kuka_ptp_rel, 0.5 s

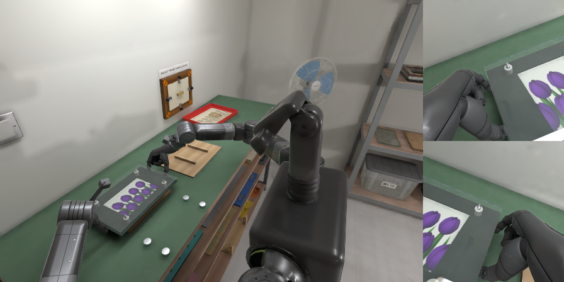R joints 90 44 -77 92 70 -59 57, 619 -142 42, -2 37 -93, 100 2 -1, 46, tips 13 5 124, 14 87 125, 7 44 73, -10 40 65, -21 39 59. L joints 95 49 -84 95 72 -56 60, 612 169 42, 0 -37 -93, -100 -3 2, 46, tips 12 -5 124, 14 -88 125, 6 -44 73, -10 -40 65, -21 -39 58. Torso joints 198. Base. Camera 43 441 652, 41 -76 -50, -88 -48 1

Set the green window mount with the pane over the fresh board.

R: PTP_REL {A1 -0.09, A2 0.47, A3 0.12, A4 -0.17, A5 0.32, A6 0.00, A7 -0.65}
R: GRIP(41.7)
R: SET_thumb({thumb_x -1.6, thumb_y 2.6, thumb_z -0.3})
R: SET_index({index_x -0.4, index_y -1.6, index_z -0.2})
R: SET_middle({middle_x 0.0, middle_y 0.0, middle_z -1.1})
R: SET_ring({ring_x 0.1, ring_y -0.2, ring_z -1.3})
R: SET_little({little_x 0.4, little_y -0.1, little_z -1.4})
L: PTP_REL {A1 -0.15, A2 0.65, A3 0.17, A4 -0.16, A5 0.52, A6 0.20, A7 -0.96}
L: GRIP(41.9)
L: SET_thumb({thumb_x -0.2, thumb_y -2.1, thumb_z -0.5})
L: SET_index({index_x 0.0, index_y 2.5, index_z -0.3})
L: SET_middle({middle_x 0.0, middle_y 0.0, middle_z -0.9})
L: SET_ring({ring_x 0.4, ring_y -0.8, ring_z -1.8})
